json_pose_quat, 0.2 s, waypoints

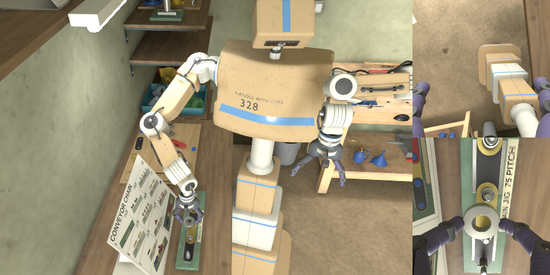R 370 -228 83, -1 0 -100, -21 98 0, 41, tips 0 -29 146, 0 29 146. L 357 201 444, 0 0 -100, 0 -100 0, 126, tips 0 75 146, 0 -74 147. Base. Camera 1121 74 1160, -75 -23 -63, -28 96 0
{"right": {"position": [0.370, -0.228, 0.083], "rotation": [0.006, 0.105, -0.994, -0.001], "gripper": 0.041, "thumb": [0.000, -0.029, 0.146], "index": [0.000, 0.029, 0.146]}, "left": {"position": [0.357, 0.201, 0.444], "rotation": [0.001, -1.000, 0.000, 0.001], "gripper": 0.126, "thumb": [0.000, 0.075, 0.146], "index": [0.000, -0.074, 0.147]}, "base": [0.000, 0.000, 0.000]}

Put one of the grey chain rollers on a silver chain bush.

{"right": {"position": [0.399, -0.215, 0.081], "rotation": [0.001, 0.105, -0.994, 0.000], "gripper": 0.027, "thumb": [0.000, -0.011, 0.140], "index": [0.000, 0.002, 0.137]}, "left": {"position": [0.357, 0.202, 0.444], "rotation": [0.000, -1.000, 0.000, 0.001]}}
